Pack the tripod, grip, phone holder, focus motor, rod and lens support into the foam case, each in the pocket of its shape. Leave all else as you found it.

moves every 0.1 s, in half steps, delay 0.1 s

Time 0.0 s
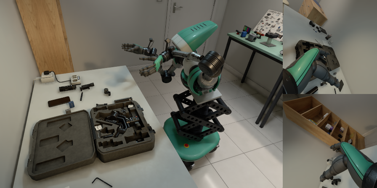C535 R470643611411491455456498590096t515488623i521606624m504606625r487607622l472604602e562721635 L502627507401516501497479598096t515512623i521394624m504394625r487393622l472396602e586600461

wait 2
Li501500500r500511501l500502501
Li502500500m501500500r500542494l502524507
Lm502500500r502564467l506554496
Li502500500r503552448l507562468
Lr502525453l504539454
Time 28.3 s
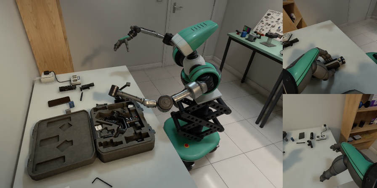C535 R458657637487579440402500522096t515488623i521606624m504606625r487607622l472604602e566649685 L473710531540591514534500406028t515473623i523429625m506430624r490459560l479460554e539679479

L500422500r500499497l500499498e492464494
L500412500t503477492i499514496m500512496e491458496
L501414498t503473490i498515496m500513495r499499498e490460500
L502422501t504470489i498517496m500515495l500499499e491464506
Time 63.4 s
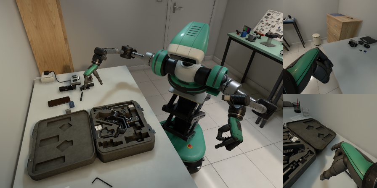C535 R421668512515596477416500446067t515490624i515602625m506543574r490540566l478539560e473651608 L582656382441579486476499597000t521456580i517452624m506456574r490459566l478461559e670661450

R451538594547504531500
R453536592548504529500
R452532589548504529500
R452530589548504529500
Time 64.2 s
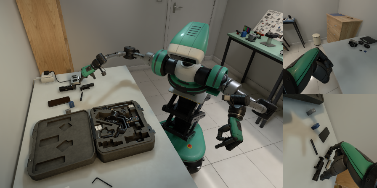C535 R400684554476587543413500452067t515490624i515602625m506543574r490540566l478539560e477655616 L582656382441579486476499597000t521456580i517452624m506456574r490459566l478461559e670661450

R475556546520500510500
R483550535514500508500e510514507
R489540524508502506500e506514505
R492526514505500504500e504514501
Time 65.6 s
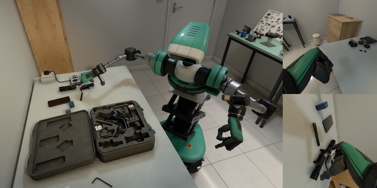C535 R393699564469577556412500452067t515490624i515602625m506543574r490540566l478539560e479659618 L582656382441579486476499597000t521456580i517452624m506456574r490459566l478461559e670661450

R482538501
R487534510t500505501i500495501
R490528513499500502500
R493520512t500515503i501485503m500500498r500501498l501501498
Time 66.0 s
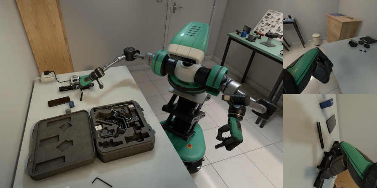C535 R389707564468577555413500451066t515491624i515601625m506543574r490540566l478539560e478659617 L582656382441579486476499597000t521456580i517452624m506456574r490459566l478461559e670661450

R497514508t500503500i500498500m500501500r500501500l501500500
R499508504t500509501i500490501m500500499r500500499l501500499
Rt500494498i500505498m500500501r500500501l500500501
R499500502t500502500i500498500
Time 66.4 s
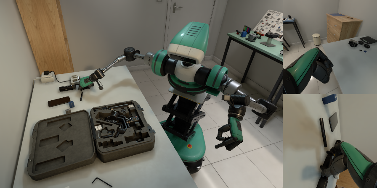C535 R388711566468577555413499451052t515501626i515592626m506544574r490540565l479539559e479659617 L582656382441579486476499597000t521456580i517452624m506456574r490459566l478461559e670661450

Rt500512500i501489500m500500497r500501498l500501498
Rt500502499i500498499m500500501r500500501l501500500
Rt500497499i500496499m500500501r500500501
Rt500505500i500495500m500500501r500499500
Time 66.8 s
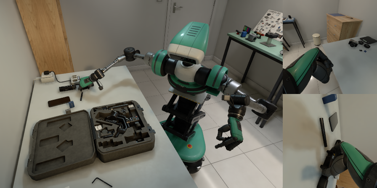C535 R388711566468577555413499451046t515504625i515588626m506544572r490541565l479540558e479659617 L582656382441579486476499597000t521456580i517452624m506456574r490459566l478461559e670661450

Rt501524499i501478499m500500497r500500497l500500498
Rt502536496i503469495
R502498501i503469495m500500497r500500497l501500497
R502490501i502468494m500500497r500500497l501501497
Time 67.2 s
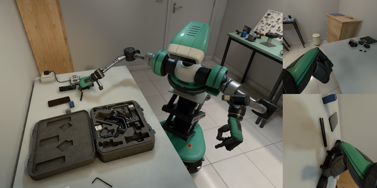C535 R388711566468577555413499451044t515505625i515586626m506544572r490540564l479539558e479659617 L582656382441579486476499597000t521456580i517452624m506456574r490459566l478461559e670661450

R500480500i502468494m500500497
R500476500m500500497r500500497l500500498
R501478498m500500497r500501497l500500498
R501484498
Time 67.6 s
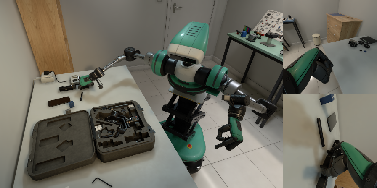C535 R388708567468577555413499451044t516505625i515585626m506544568r490540561l479540555e479659618 L582656382441579486476499597000t521456580i517452624m506456574r490459566l478461559e670661450

Rt500532496m500500497r500501497l500501498
hold
hold
R500496503495502496500m500501498r500501499l500501499
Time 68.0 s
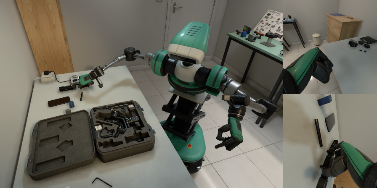C535 R388706566468577555413499451044t515505625i515585626m506544565r490541557l479540552e479659618 L582656382441579486476499597000t521456580i517452624m506456574r490459566l478461559e670661450

R499492504488504493500
R500486507478510489500
R500482510469514481500r499501499
R500478513460516480500
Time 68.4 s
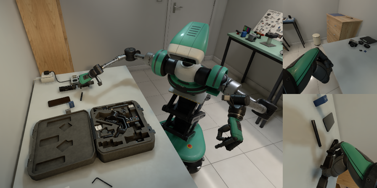C535 R388705567474583549411499454045t515505625i515585626m506545563r490542556l478541551e480660618 L582656382441579486476499597000t521456580i517452624m506456574r490459566l478461559e670661450

R501476516456518479500
R501476516453518479500
R501478516452518481500
R501484516453518482500
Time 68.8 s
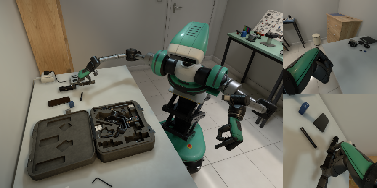C535 R389700569492597521406500466045t515505625i515585626m506545563r490542556l478542551e482662621 L582656382440579486476499597000t521456580i517452624m506456574r490459566l478461559e670661450

R502490517452518484500
R503498515452518486500
R503508515451518488500
R503514515450518490500
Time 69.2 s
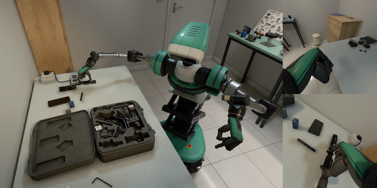C535 R390698571504599485402501479045t515505625i515585626m506545563r490542556l478542551e485667624 L582656382441579486476499597000t521456580i517452624m506456574r490459566l478461559e670661450

R505520516449518491500
R506522515450516492500t503533496r500501500
R506522515451516495500
R505520514455516496500
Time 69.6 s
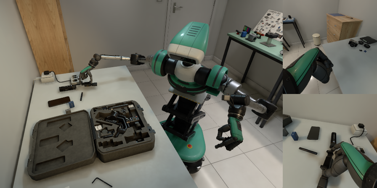C535 R391702573506586449400502492045t514505625i515585626m506545563r490543556l478542551e492676627 L582656382441579486476499597000t521456580i517452624m506456574r490459566l478461559e670661450

R504518511461512498500
R504512505473508499500e520526500
R503506502484506501500
R502502501493502500500
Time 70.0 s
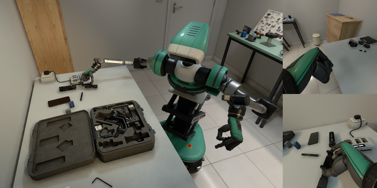C535 R391705575501568426400502500045t515505625i515585626m506545563r490543556l478542551e498685627 L582656382441579486476499597000t521456580i517452624m506456574r490459566l478461559e670661450

hold
hold
hold
hold
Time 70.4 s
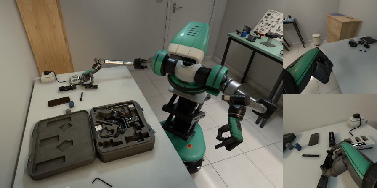C535 R391705575501565424400503501045t515505625i515585626m506545563r490543556l478542551e499686627 L582656382441579486476499597000t521456580i517452624m506456574r490459566l478461559e670661450

R502502501
R502506501502500501500
R500508500
R500506500
R500506500
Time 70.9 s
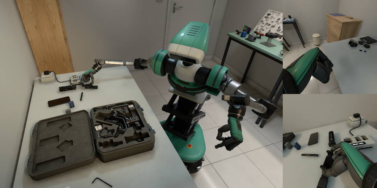C535 R391707575500566425400502501045t515505625i515585626m506545563r490543556l478542551e499687627 L582656382441579486476499597000t521456580i517452624m506456574r490459566l478461559e670661450

R500506500
R500498500
R500498500
hold
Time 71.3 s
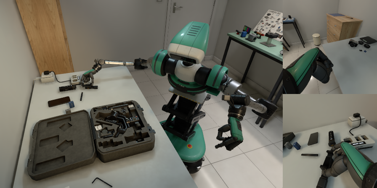C535 R391707575500566425400502501045t516505625i515585626m506545563r490543556l478542551e499687627 L582656382441579486476499597000t521456580i517452624m506456574r490459566l478461559e670661450

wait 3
Rt502530497i502472496
Rt501513500i501487500
Rt500499500i500501500
hold
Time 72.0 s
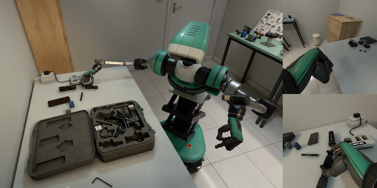C535 R391707575500566425400502501046t516504625i515586626m506545563r490543556l478542551e499687627 L582656382441579486476499597000t521456580i517452624m506456574r490459566l478461559e670661450

Rt500498500i500501500
Rt500498500i500501500
Rt500497500i500503500
Rt500491500i500512500m500499505r500498503l500499501
Rm500498507r500499503l501498505
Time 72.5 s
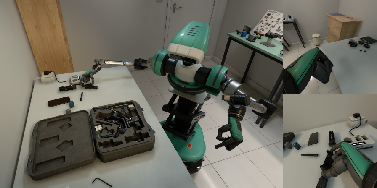C535 R391707575500566425400502501052t516500625i515590626m506545563r490543556l478542551e499687627 L582656382441579486476499597000t521456580i517452624m506456574r490459566l478461559e670661450

Rt500495499m500498508r500498507l500499504
Rm500500506r500500504l500499503
Rm500501504r500499503l500500502
Rm500501503r500500502
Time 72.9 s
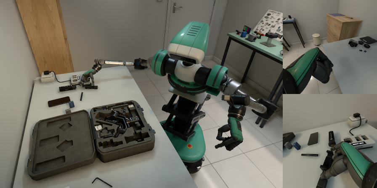C535 R391707575500566425400502501062t516494624i515600626m506543572r490541562l478540556e499687627 L582656382441579486476499597000t521456580i517452624m506456574r490459566l478461559e670661450

Rr500500502l501500502
Rr500500502
Rr500500502l500500502
R500498500506500499500l500500502
R501496498513500500500r500499501
